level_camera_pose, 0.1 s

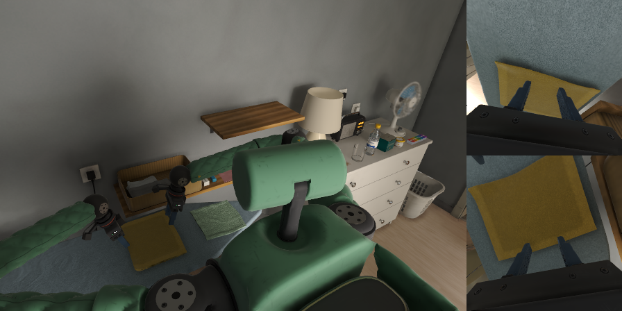R -234 918 949, -25 96 -13, -39 3 92, 53. L -393 922 824, 28 95 16, -57 3 82, 53. Base. Camera 975, 2 53 85, 100 -4 0
R441730487475596487461503592053 L402731456528595516443503582053 B500500500

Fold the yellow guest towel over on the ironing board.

R444733486471594484452500588053 L402733459527595515448501586053
